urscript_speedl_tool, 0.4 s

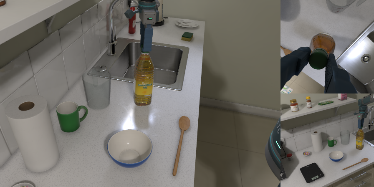R 34 393 875, 0 100 -1, -17 1 98, 35. Camera 1573, 3 59 81, 100 -4 0

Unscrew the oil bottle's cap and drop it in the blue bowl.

speedl(in_tool([0.012, -0.002, 0.002, -0.01, 0.01, -0.70]), a=5)
rq_move(183)
